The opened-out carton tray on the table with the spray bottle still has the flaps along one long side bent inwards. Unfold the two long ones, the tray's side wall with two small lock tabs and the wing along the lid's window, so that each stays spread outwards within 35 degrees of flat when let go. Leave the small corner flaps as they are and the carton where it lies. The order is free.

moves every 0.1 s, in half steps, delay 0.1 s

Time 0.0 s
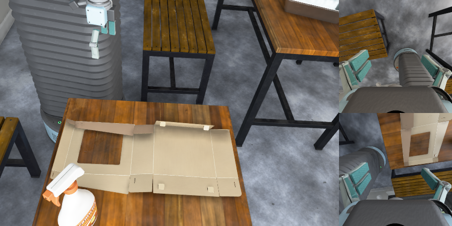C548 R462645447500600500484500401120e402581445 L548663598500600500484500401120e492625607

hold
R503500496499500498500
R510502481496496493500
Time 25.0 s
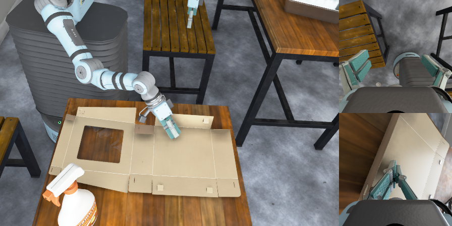C548 R526719422551580469530450419000e445691466 L547709599500600500484500401120e492671607

R507526505478524501500
R507526505478520501500
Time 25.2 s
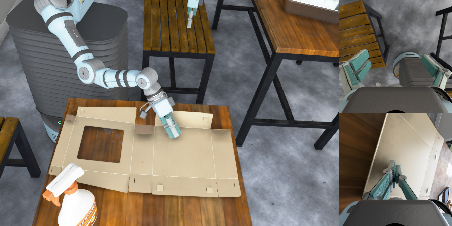C548 R526719423548577457523442422000e447694470 L547709599500600500484500401120e491671607

R506526503477518499500
R506526503481516499500
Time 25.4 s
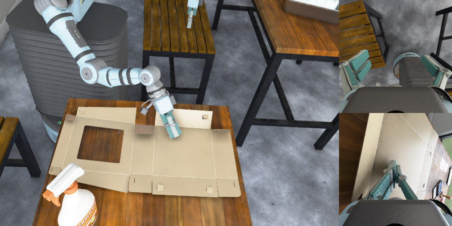C548 R526720423544572446518434427000e448697474 L547709599500600500485500401120e491671607

R506524499502510499500
R505520497524504498500
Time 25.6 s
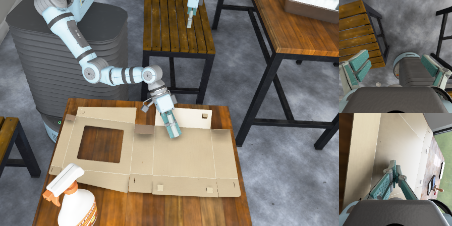C548 R527720423542569441514431429000e449698476 L547709599500600500484500401120e491671607

R503510494538500498500
R505502493540500499500
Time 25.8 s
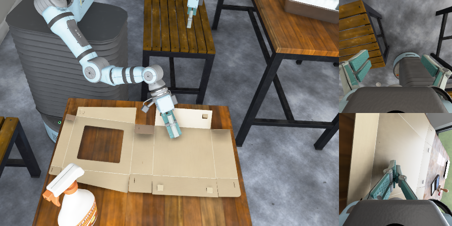C548 R527719423542575450514440421000e450694473 L547709598500600500484500401120e491671607

R508494498538504500500
R510488506538506498500
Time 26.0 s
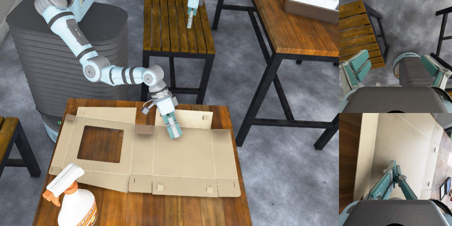C548 R528719422542582460514451414000e452689470 L548709598500600500485500401120e491671607

R516488517537508496500
R522492524537508496500
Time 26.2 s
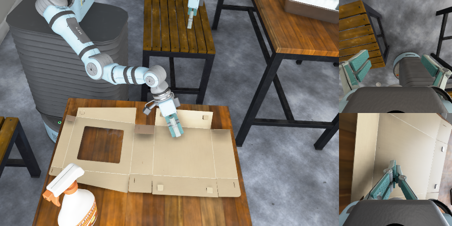C548 R529718424542586471511463408000e454684469 L548709598500600500485500401120e491671607

R532498535535508497500
R536504542535506497500 L501500502
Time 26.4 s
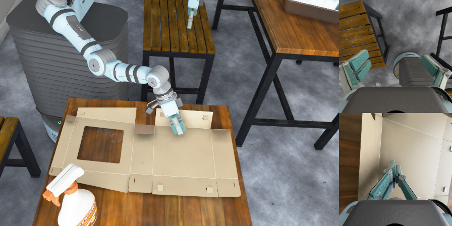C548 R532718427542589481508475403000e458678469 L548709598500600500484500401120e491671607

R526516531521504498500
R509526513506500499500
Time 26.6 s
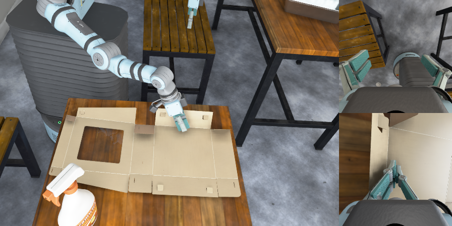C548 R535719430542590488506484401000e461672470 L548709598500600500484500401120e492671607

R500524504492488498500
R499524507485478497500 L501502497
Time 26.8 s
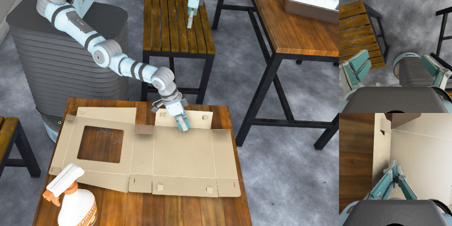C548 R535719431544589487508482402000e460674471 L547709599500600500484500401120e492670607

R499524507480472497500
R499524507480470497500
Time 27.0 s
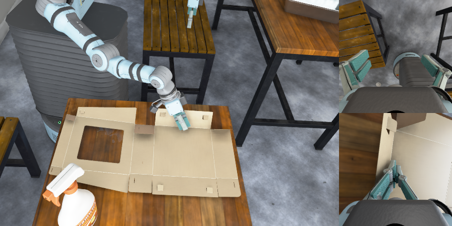C548 R535719432546587485517475405000e458680471 L547709598500600500484500401120e492671607

R499524507478474501500
R501524506475478504500
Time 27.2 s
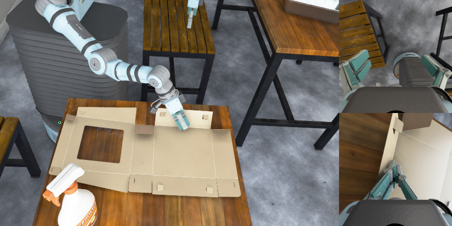C548 R535719433549585482525467409000e456683471 L547709599500600500485500401120e492671607

R502526508472480508500
R502526508473480510500
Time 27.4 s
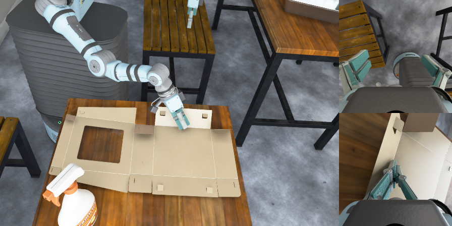C548 R535719433548584476532458415000e456686473 L547709599500600500484500401120e492671607

R502526508474480511500
R502528508474480511500
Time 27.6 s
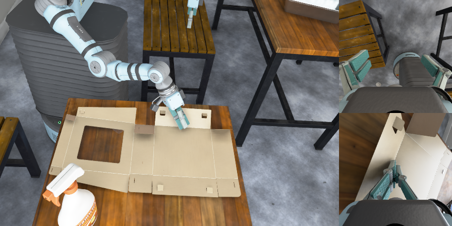C548 R535720434547583470539450422000e456689475 L547709598500600500484500401120e492671607

R502528508474480511500
R501528506475480513500
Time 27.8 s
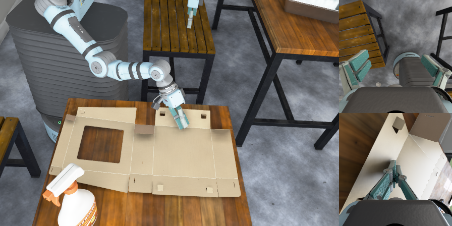C548 R535720435546581464546444431000e456691477 L547709598500600500484500401120e492671607

R501528506475480513500
R501526506477482512500
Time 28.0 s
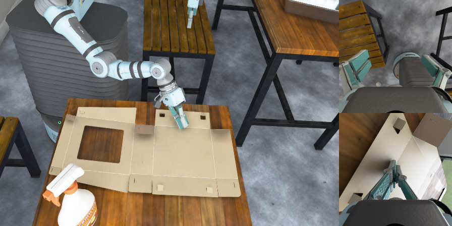C548 R535720436545579459552440440000e456693479 L547709599500600500484500401120e492671607

R502526504489488508500
R501524502
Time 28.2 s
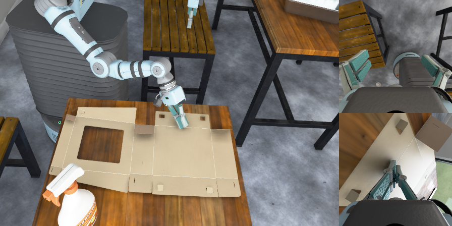C548 R535721436545578455556437446000e456694481 L547709598500600500484500401120e492671607

hold
hold
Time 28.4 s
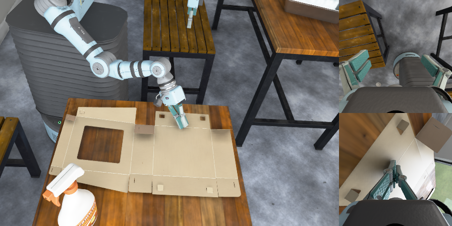C548 R535721436545578456556437446000e456694480 L547709598500600500484500401120e492671607

R501504502
R501484502502500504540
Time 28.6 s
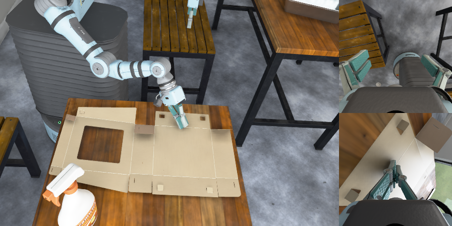C548 R535721436545578457557438446000e456694480 L547709598500600500484500401120e492671607

R499454503501500502540
R493428508500500500540
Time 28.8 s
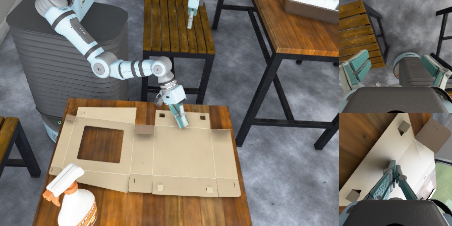C548 R535717436544579457557438446010e457693480 L548710598500600500485500401120e492671607

R486418517500500500540
R483420523500500500540 L498498501
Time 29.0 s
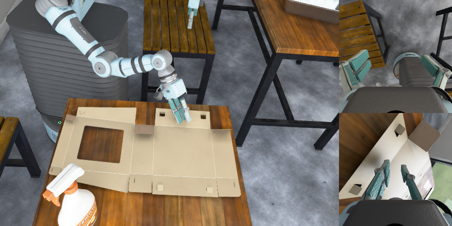C548 R534708438544579457557438446048e458691480 L548709598500600500484500401120e492670607

R480426527501500502540
R479430529501500502540
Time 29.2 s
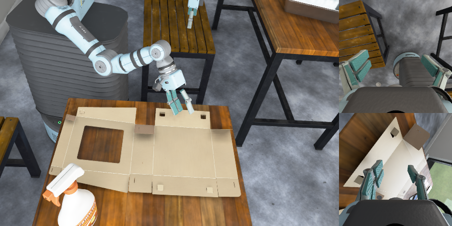C548 R532701441544579457557438446081e459689480 L548709598500600500484500401120e492671607

R482440526500500500539
R485456519
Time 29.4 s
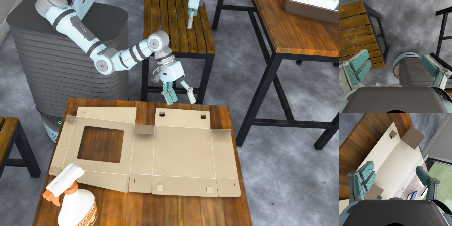C548 R530694444544579457557438446113e460688480 L548709598500600500484500401120e492670607

R491474509
hold
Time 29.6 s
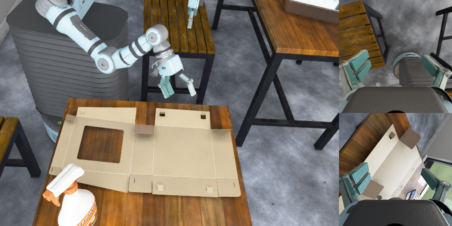C548 R529691445545579457557438446120e461687481 L548709598500600500484500401120e492671607

hold
hold
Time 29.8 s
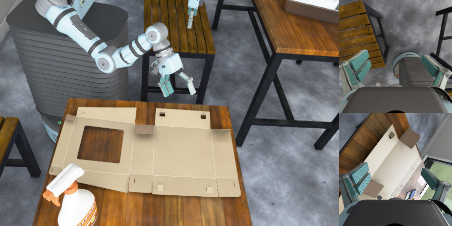C548 R529691445544579457557438446120e461687481 L548709598500600500484500401120e492671607

hold
hold
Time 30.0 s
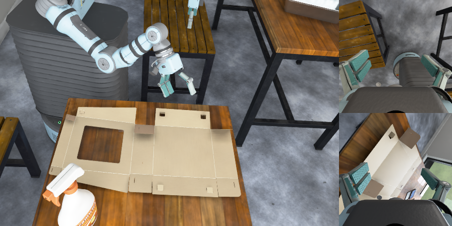C548 R529691445544579457557438446120e461687481 L548709598500600500484500401120e492671607

hold
hold
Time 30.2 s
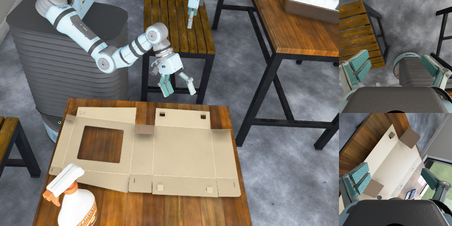C548 R529691445544579457557438446120e461687481 L548709598500600500484500401120e492671607

hold
hold
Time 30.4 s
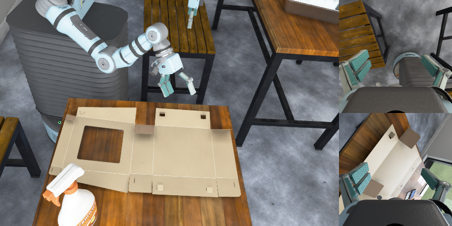C548 R529691445544579457557438446120e461687481 L548709598500600500484500401120e492671607

done
